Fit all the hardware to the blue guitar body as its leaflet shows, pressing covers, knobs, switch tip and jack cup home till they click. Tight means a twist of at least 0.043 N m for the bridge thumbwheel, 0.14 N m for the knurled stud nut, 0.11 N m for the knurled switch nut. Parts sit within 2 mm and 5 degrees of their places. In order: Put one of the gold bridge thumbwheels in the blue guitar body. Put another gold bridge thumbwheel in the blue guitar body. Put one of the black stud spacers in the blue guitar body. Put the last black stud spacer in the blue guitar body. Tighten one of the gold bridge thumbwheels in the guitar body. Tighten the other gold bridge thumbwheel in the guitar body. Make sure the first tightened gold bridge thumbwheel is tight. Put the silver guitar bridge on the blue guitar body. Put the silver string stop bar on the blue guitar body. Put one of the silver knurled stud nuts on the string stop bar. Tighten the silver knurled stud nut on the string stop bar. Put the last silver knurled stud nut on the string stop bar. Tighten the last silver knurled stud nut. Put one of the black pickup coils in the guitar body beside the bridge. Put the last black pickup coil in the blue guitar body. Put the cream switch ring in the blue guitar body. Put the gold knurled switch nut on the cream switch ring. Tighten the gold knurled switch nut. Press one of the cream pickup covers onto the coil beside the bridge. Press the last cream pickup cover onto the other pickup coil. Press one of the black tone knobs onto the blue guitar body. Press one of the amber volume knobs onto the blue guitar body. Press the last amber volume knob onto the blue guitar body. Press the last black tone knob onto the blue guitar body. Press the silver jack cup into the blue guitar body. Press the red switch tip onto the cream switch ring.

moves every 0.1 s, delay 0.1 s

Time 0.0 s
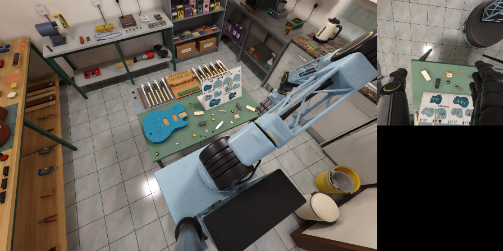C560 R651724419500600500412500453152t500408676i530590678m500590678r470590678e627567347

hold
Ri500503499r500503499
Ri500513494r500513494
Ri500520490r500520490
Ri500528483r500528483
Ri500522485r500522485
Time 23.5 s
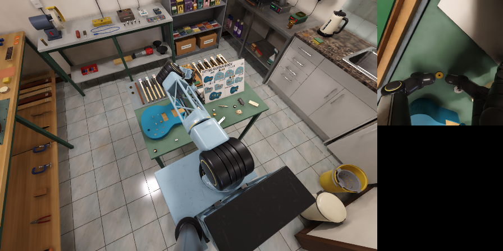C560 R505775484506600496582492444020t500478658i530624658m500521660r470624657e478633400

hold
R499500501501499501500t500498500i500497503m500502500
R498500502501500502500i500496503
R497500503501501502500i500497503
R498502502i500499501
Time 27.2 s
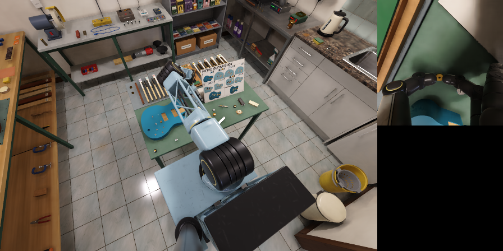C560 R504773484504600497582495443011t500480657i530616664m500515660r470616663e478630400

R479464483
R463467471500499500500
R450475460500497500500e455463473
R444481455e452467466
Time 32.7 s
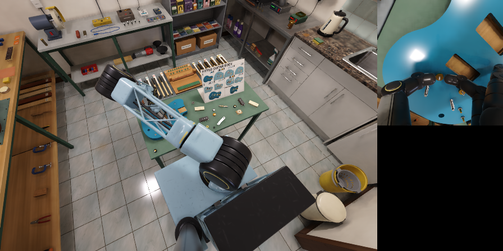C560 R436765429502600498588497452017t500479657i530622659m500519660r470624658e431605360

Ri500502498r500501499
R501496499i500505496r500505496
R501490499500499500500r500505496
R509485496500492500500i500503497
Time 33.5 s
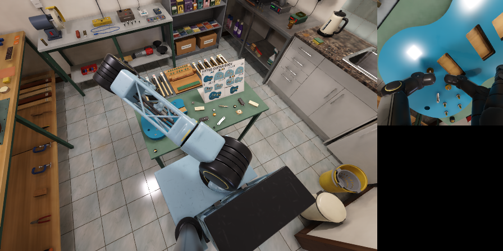C560 R446759425503600499598497478017t500478657i530625657m500519660r470623658e440590366

R542496483499465499500e540472530
R544498482500464499500e545475532
R545499482500463500500
R545500483499464500500
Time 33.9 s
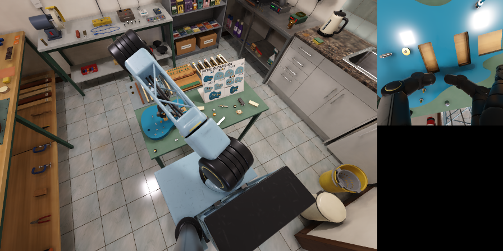C560 R463757419504600501596496528017t500478657i530625657m500519660r470623658e459578380

R544500483499464500500
R543500483499464500500
R545500482499463500500
R548501482499461500500
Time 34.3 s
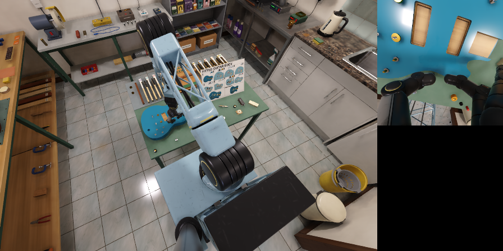C560 R481757412503600502569496573017t500478657i530625657m500519660r470623658e482573392

R552502480500458500500
R555505479500455501500
R556507478499454501500
R557511478499455500500
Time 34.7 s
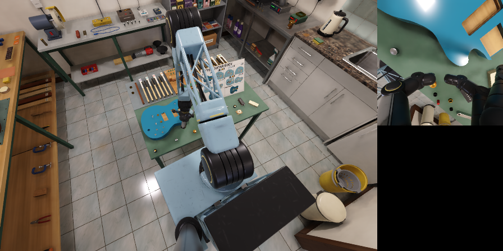C560 R502758404501600504514496599017t500478657i530625657m500519660r470623658e506574400

R555514478500455500500
R549519480500460500500
R540524484499469500500
R525525491500480500500
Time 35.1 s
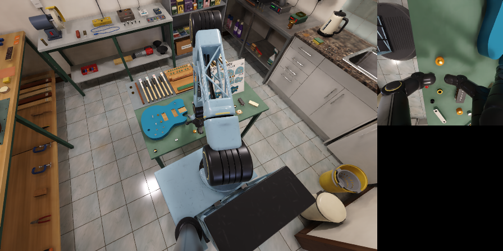C560 R523765395498600503455496589017t500478657i530625657m500519660r470623658e521582406

R511521496500491500500
R503513498
R500506500500500499500
hold
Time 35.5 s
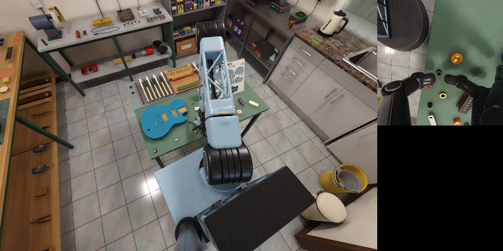C560 R528772393498600502444497583017t500478657i530625657m500519660r470623658e522589408

hold
hold
hold
R500502501
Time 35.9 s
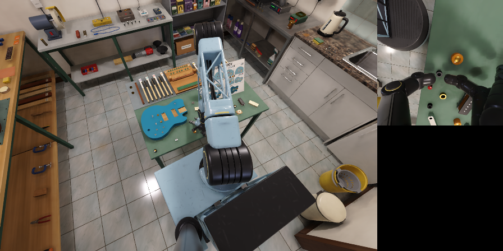C560 R527773393498600502443497582017t500478657i530625657m500519660r470623658e521589408

R500504501
R500505500
R500504500
R500504499
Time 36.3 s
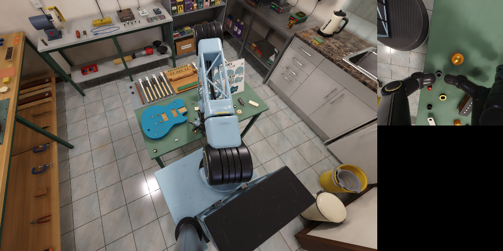C560 R527774394498600502443497582017t500478657i530625657m500519660r470623658e521591408

R500503499
R500503499
R500502500
Rt500503500m500497500
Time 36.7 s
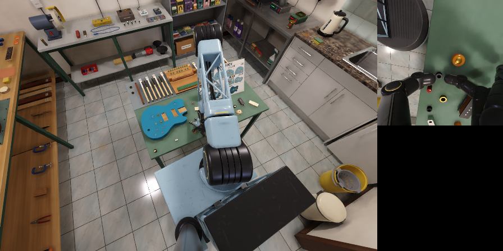C560 R527776394498600502444497582017t500478657i530625657m500519660r470623658e521592408

Rt500505500m500495500
hold
Rt500504500m500495500
Rt500503500m500495500
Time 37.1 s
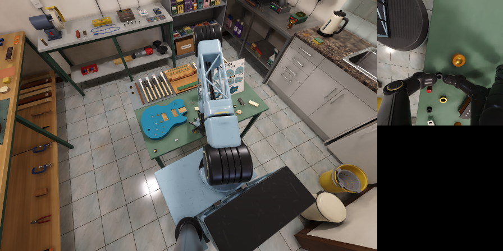C560 R527776394498600502444497582009t500482657i530625657m500515660r470623658e521592408

Rt500500501m500498500
Rt500499499i500498502m500498498r500500499
Rt500500499i500495504r500498501
Rt500502499i500493506m500497499r500498502
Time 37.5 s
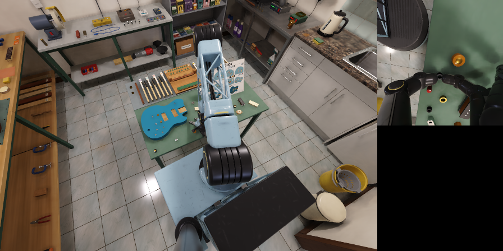C560 R527776394498600502444497582007t500482658i530624658m500513660r470622660e521592408

Rm500498500
Ri500496503r500502498
Ri500497502r500501499
hold
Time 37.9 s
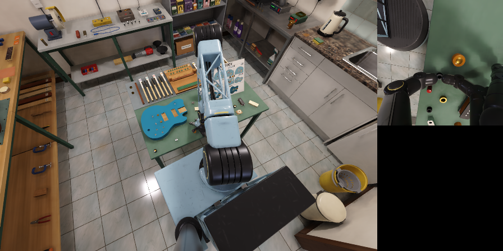C560 R527776394498600502444497582007t500483658i530617663m500513660r470619662e521592408

R500497500
R500491500
R498482500
R493471500
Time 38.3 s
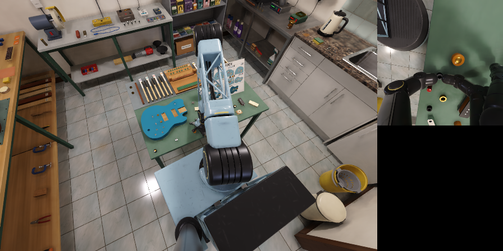C560 R527773393498600502444497582007t500483658i530616664m500513661r470617664e521588407

R480464503500499500500
R461464506500497500500
R444470508500496500500
R435477509499496500500
